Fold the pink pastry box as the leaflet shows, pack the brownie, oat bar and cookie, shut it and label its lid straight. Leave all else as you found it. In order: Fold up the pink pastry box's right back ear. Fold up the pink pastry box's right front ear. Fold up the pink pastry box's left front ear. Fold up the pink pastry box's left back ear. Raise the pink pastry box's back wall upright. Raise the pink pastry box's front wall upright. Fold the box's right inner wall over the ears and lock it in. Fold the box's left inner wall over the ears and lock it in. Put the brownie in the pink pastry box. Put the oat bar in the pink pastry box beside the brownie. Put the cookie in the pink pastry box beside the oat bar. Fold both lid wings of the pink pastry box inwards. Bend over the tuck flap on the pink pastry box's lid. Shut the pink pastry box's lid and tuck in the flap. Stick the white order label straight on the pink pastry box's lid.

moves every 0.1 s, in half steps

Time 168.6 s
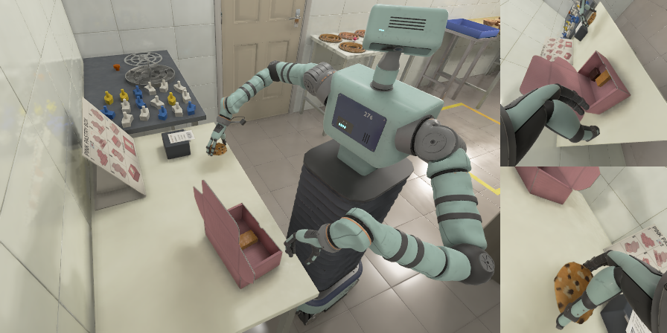C541 R471693499497600497441496419081t512487602i518586605m504587606e535629569 L540663351490598483581498442032t513483604i518438605m504438605e632639335

R531488398 L536504496512468497500
R531486398500498500500 L538504495512468497500
R529486398 L538502495512468497500
R529488396e468562440 L536504496512468495500
R531488396e469562432 L536504498512468497500
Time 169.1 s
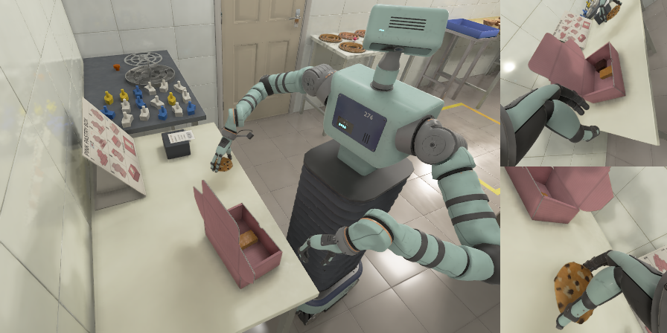C541 R479691470497600498442496419081t512487602i518586605m504587606e525643556 L550664350497600492595500470032t513483604i518438605m504438605e643637335

R531488398498498498500e469556426 L538504497512468497500
R531488400 L536504496512470497500
R531488398t501510503i499493501m501495500 L522502499508482497500
R531488398
R529488398
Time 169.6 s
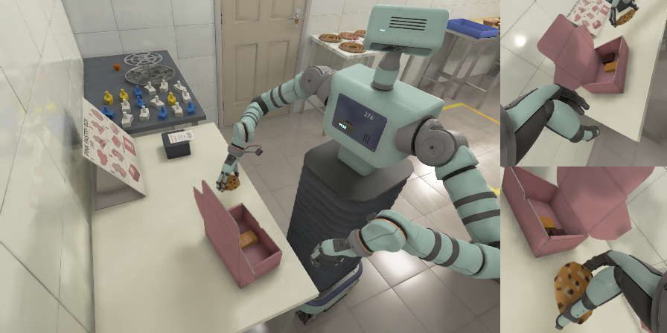C541 R488688441498600497442497418081t513487602i518585605m504586605e517656533 L557666350500600500600500490032t513483604i518438605m504438605e651635336

R529490400 L500496500500500500500
R531490400
R533490400
R533492400498498502500
R533492400
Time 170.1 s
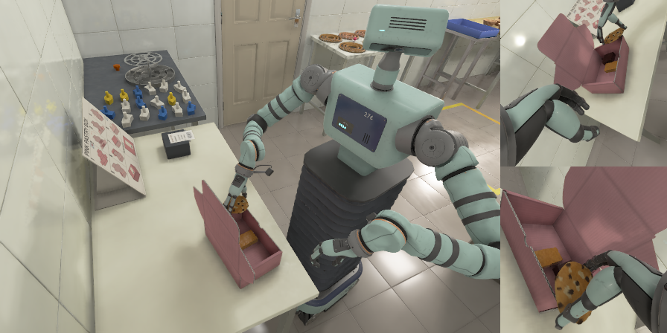C541 R496687412498600497443496418081t513487602i517585605m504586605e514662505 L557666350500600500600500490032t513483604i518438605m504438605e651635336

R531492402
R531492402
R531492402
R529494402
R528506412e515474419
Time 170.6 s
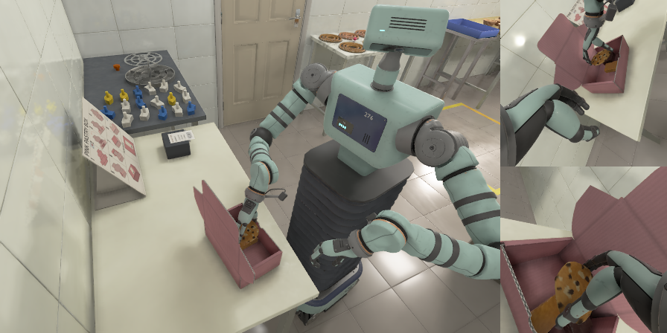C541 R504686384497600497443496418081t513487602i517585605m504586605e518660477 L557666349500600500600500490032t513483604i518438605m504438605e651635336

R523522428e504468438
R511556461e506486470
R501586492e514508495
R498582506498498498500
R497566508
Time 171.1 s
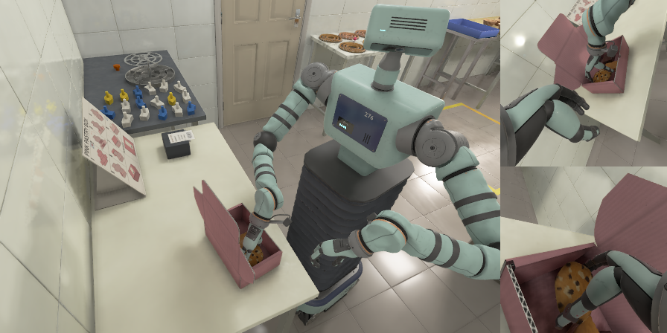C541 R508702373497600497444496417081t513487602i517585605m504586605e521657469 L557666349500600500600500490032t513483604i518438605m504438605e651635336

R496548506
R498532506
R500516506
R500504504
hold
